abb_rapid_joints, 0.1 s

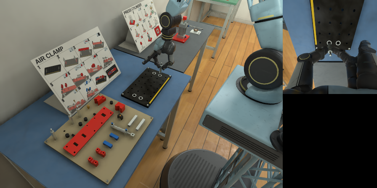R joints 20 31 6 129 -8 18 -16, 549 -126 933, 4 0 -100, 99 13 4, 7, tips 0 -16 175, 30 102 174, 0 14 178, -30 102 174. Torso joints 584. Camera 109 683 1547, 42 -60 -68, -79 -61 5
MoveAbsJ [20.3,31.4,6.2,128.7,-7.7,18.1,-15.5], vmax, fine, tool0;
g_MoveTo 7.1;
Set_thumb [0.0,-16.1,175.5];
Set_index [30.3,102.3,173.8];
Set_middle [0.0,14.3,177.9];
Set_ring [-30.3,102.3,173.8];
Set_torso [583.8];

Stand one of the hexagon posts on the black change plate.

MoveAbsJ [20.2,31.6,6.2,128.7,-7.7,17.9,-15.5], vmax, fine, tool0;
g_MoveTo 0.0;
Set_thumb [0.0,-3.4,170.6];
Set_index [30.3,108.2,169.4];
Set_middle [0.0,-5.8,168.6];
Set_ring [-30.3,108.2,169.4];
